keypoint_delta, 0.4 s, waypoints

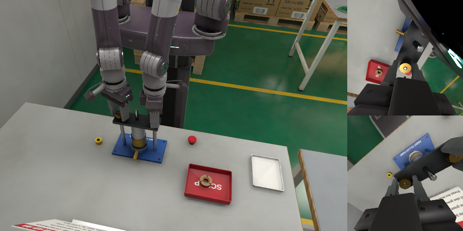R -159 586 576, 0 100 0, 83 0 -56, 40. L -36 585 554, 0 100 1, -3 -1 100, 40. Base. Camera 1596, 3 71 70, 100 -5 0

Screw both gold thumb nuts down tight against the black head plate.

R500500500533500478466500522 L499500500502500460500499540 B500500500
